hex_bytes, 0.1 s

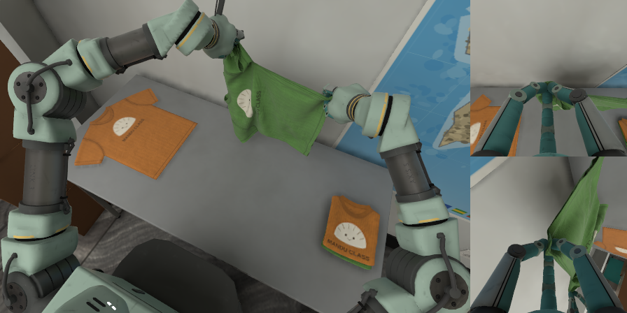R 272 461 483, -3 59 80, -97 18 -17, 1, tips 0 -8 147, 7 5 148, -8 5 147. L 3 384 611, 35 57 74, 90 -41 -11, 0, tips 0 7 148, 7 -6 148, -6 -6 148. Base. Camera 888, 2 85 53, 100 -3 0

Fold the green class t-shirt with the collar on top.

85D8407E67ED841806CA18008008008008008008008008007AD7CB7DA8217CB7FEC0A800800800800800800800800800800800800
